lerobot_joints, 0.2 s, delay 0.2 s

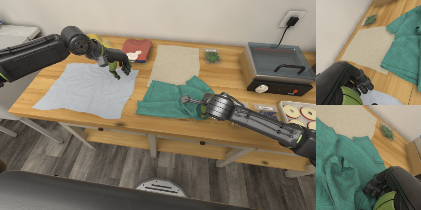R joints 50 40 -75 116 20 -87 82, 466 -139 869, 0 -1 -100, 99 -17 1, 30, tips 15 24 125, 21 69 125, 4 69 125, -13 70 122, -28 72 109. L joints 77 59 -82 100 81 -50 2, 536 224 975, 0 -1 -100, -78 63 -1, 26, tips 15 -26 124, 21 -66 125, 4 -67 125, -12 -67 122, -28 -69 110. Torso joints 470. Base. Head 8 56. Camera 106 11 1427, 55 8 -83, 14 -99 0
{"right_j1.pos": 50.0, "right_j2.pos": 39.7, "right_j3.pos": -75.2, "right_j4.pos": 115.8, "right_j5.pos": 20.2, "right_j6.pos": -86.5, "right_j7.pos": 81.6, "right_grip.pos": 31, "right_thumb_x.pos": 14.6, "right_thumb_y.pos": 24.4, "right_thumb_z.pos": 124.5, "right_index_x.pos": 20.9, "right_index_y.pos": 69.4, "right_index_z.pos": 125.4, "right_middle_x.pos": 4.1, "right_middle_y.pos": 69.3, "right_middle_z.pos": 125.1, "right_ring_x.pos": -12.7, "right_ring_y.pos": 69.9, "right_ring_z.pos": 122.1, "right_little_x.pos": -27.7, "right_little_y.pos": 71.6, "right_little_z.pos": 109.1, "left_j1.pos": 76.5, "left_j2.pos": 58.6, "left_j3.pos": -82.1, "left_j4.pos": 99.7, "left_j5.pos": 81.3, "left_j6.pos": -49.8, "left_j7.pos": 2.2, "left_grip.pos": 27, "left_thumb_x.pos": 14.7, "left_thumb_y.pos": -26.4, "left_thumb_z.pos": 124.3, "left_index_x.pos": 20.7, "left_index_y.pos": -66.4, "left_index_z.pos": 125.3, "left_middle_x.pos": 4.2, "left_middle_y.pos": -67.4, "left_middle_z.pos": 125.2, "left_ring_x.pos": -12.4, "left_ring_y.pos": -67.4, "left_ring_z.pos": 121.6, "left_little_x.pos": -27.9, "left_little_y.pos": -69.0, "left_little_z.pos": 109.6, "t1.pos": 470.1, "forward.pos": 0.0, "left.pos": 0.0, "turn_left.pos": 0.0, "pan.pos": 8.1, "tilt.pos": 56.0}

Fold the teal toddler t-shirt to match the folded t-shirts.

{"right_j1.pos": 50.0, "right_j2.pos": 39.7, "right_j3.pos": -75.2, "right_j4.pos": 115.8, "right_j5.pos": 20.2, "right_j6.pos": -86.5, "right_j7.pos": 81.6, "right_grip.pos": 14, "right_thumb_x.pos": 15.1, "right_thumb_y.pos": 32.3, "right_thumb_z.pos": 124.6, "right_index_x.pos": 20.9, "right_index_y.pos": 60.6, "right_index_z.pos": 125.4, "right_middle_x.pos": 4.1, "right_middle_y.pos": 60.5, "right_middle_z.pos": 125.1, "right_ring_x.pos": -12.7, "right_ring_y.pos": 59.5, "right_ring_z.pos": 122.0, "right_little_x.pos": -27.7, "right_little_y.pos": 62.9, "right_little_z.pos": 109.1, "left_j1.pos": 76.5, "left_j2.pos": 58.6, "left_j3.pos": -82.1, "left_j4.pos": 99.7, "left_j5.pos": 81.3, "left_j6.pos": -49.8, "left_j7.pos": 2.2, "left_grip.pos": 27, "left_thumb_x.pos": 14.5, "left_thumb_y.pos": -26.5, "left_thumb_z.pos": 124.2, "left_index_x.pos": 20.6, "left_index_y.pos": -66.3, "left_index_z.pos": 125.3, "left_middle_x.pos": 4.3, "left_middle_y.pos": -67.3, "left_middle_z.pos": 125.3, "left_ring_x.pos": -12.6, "left_ring_y.pos": -67.8, "left_ring_z.pos": 121.3, "left_little_x.pos": -27.8, "left_little_y.pos": -69.2, "left_little_z.pos": 109.6, "t1.pos": 470.1, "forward.pos": 0.0, "left.pos": 0.0, "turn_left.pos": 0.0, "pan.pos": 7.9, "tilt.pos": 55.9}
